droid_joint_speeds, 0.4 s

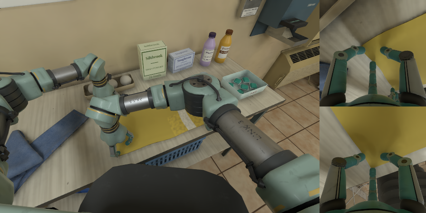R joints 80 -18 -103 83 -127 95 15, 347 196 887, 0 0 -100, -51 -86 0, 42, tips 0 -29 146, 25 15 147, -25 15 147. L joints 77 43 -90 80 -127 95 -53, 557 307 887, 0 0 -100, 48 -88 0, 42, tips 0 29 147, 25 -14 146, -25 -14 146. Torso joints 423. Base. Head 5 50. Camera 103 10 1454, 64 5 -77, 9 -100 0

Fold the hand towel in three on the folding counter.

[-0.03, 0.00, -0.02, -0.02, -0.01, -0.03, 0.00, 0.70, 0.000, 0.000, 0.000, 0.000, 0.000, 0.000, 0.000, 0.000, 0.000, -0.03, -0.01, 0.00, -0.02, 0.00, -0.04, 0.01, 0.70, 0.000, 0.000, 0.000, 0.000, 0.000, 0.000, 0.000, 0.000, 0.000, 0.000, 0.000, 0.000, 0.000, 0.00, 0.00]
